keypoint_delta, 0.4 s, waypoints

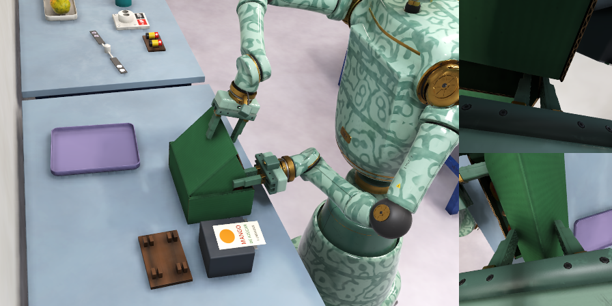R 56 839 1120, -29 95 -9, -91 -31 -28, 61. L 97 898 1012, -94 6 -33, 33 2 -94, 15. Base. Camera 1822, 6 62 78, 100 -9 0

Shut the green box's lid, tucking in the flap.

R499503500495497498506501503 L553491493 B500500500
